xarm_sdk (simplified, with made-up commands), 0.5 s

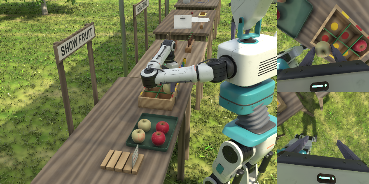R 377 -341 326, 0 0 -100, 0 -100 0, 128. L 419 215 121, -1 0 -100, 99 -11 -1, 67. Base. Camera -846 1275 926, 74 -50 -45, -57 -82 -4
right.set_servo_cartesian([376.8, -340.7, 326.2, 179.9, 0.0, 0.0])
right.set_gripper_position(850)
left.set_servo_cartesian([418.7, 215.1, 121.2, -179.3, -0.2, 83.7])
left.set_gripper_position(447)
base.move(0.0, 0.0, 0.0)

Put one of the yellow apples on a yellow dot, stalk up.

right.set_servo_cartesian([376.7, -340.8, 326.2, 180.0, 0.0, 0.0])
left.set_servo_cartesian([513.9, 128.1, 117.2, -180.0, 0.1, 83.6])
left.set_gripper_position(409)
